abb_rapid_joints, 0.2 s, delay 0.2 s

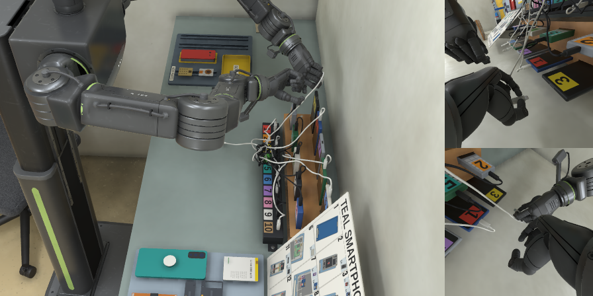R joints 94 15 -117 103 -4 -60 31, 597 62 256, 96 -19 -22, 19 98 -2, 9, tips 14 24 90, 15 55 91, 5 36 63, -8 34 56, -18 33 50. L joints 98 50 -121 95 28 -1 -6, 644 173 220, 86 -1 -51, 3 100 2, 2, tips 14 -28 91, 16 -47 93, 5 -38 53, -8 -37 46, -18 -36 42. Torso joints 791. Base. Camera 492 -991 1109, -7 70 -71, 99 11 0
T_ROB_R: MoveAbsJ [94.1,14.5,-116.6,103.4,-4.4,-60.0,30.9], vmax, fine, tool0;
T_ROB_R: g_MoveTo 8.6;
T_ROB_R: Set_thumb [14.2,24.4,90.2];
T_ROB_R: Set_index [14.5,54.8,91.3];
T_ROB_R: Set_middle [5.2,36.4,62.7];
T_ROB_R: Set_ring [-8.3,34.1,55.5];
T_ROB_R: Set_little [-18.3,32.8,50.1];
T_ROB_L: MoveAbsJ [98.1,50.2,-120.7,95.4,28.4,-0.6,-6.4], vmax, fine, tool0;
T_ROB_L: g_MoveTo 1.8;
T_ROB_L: Set_thumb [14.5,-28.5,91.0];
T_ROB_L: Set_index [16.3,-47.4,93.1];
T_ROB_L: Set_middle [5.3,-38.3,52.6];
T_ROB_L: Set_ring [-8.4,-36.6,46.5];
T_ROB_L: Set_little [-18.4,-35.5,42.4];
Set_torso [790.6];
Set_base [0.0,0.0,0.0];

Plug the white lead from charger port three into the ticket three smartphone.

T_ROB_R: g_MoveTo 8.4;
T_ROB_R: Set_thumb [14.4,23.9,90.7];
T_ROB_R: Set_index [14.3,54.5,91.1];
T_ROB_R: Set_middle [5.2,36.8,62.5];
T_ROB_R: Set_ring [-8.4,34.2,55.0];
T_ROB_R: Set_little [-17.6,32.8,49.4];
T_ROB_L: MoveAbsJ [96.7,49.2,-123.8,88.8,27.0,14.5,-6.2], vmax, fine, tool0;
T_ROB_L: g_MoveTo 0.0;
T_ROB_L: Set_thumb [15.5,-35.5,87.9];
T_ROB_L: Set_index [16.3,-40.4,89.0];
T_ROB_L: Set_middle [5.3,-38.4,52.6];
T_ROB_L: Set_ring [-8.4,-36.6,47.5];
T_ROB_L: Set_little [-17.9,-35.0,42.7];
Set_base [-0.1,-0.2,0.0];
